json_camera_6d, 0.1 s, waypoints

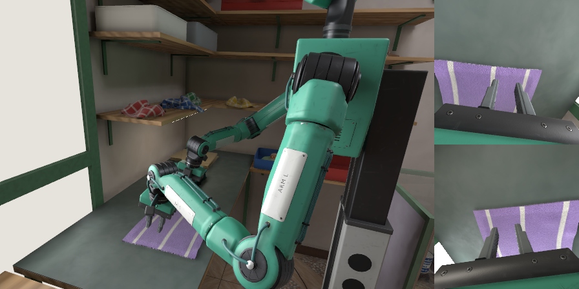R -141 198 1038, -31 92 24, 91 36 -20, 31. L -208 270 798, -24 87 42, -93 -33 16, 31. Base. Camera 1387, 5 -96 -28
{"right": {"position": [-0.141, 0.198, 1.038], "rotation": [0.271, -0.158, 0.950, 0.913, 0.355, -0.201], "gripper": 0.031}, "left": {"position": [-0.208, 0.270, 0.798], "rotation": [-0.278, 0.352, -0.894, -0.929, -0.333, 0.158], "gripper": 0.031}, "base": [0.000, 0.000, 0.000]}

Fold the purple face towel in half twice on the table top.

{"right": {"position": [-0.181, 0.203, 1.050], "rotation": [0.272, -0.158, 0.949, 0.939, 0.261, -0.226], "gripper": 0.031}, "left": {"position": [-0.248, 0.275, 0.809], "rotation": [-0.277, 0.353, -0.894, -0.949, -0.248, 0.196], "gripper": 0.031}, "base": [0.000, 0.000, 0.001]}
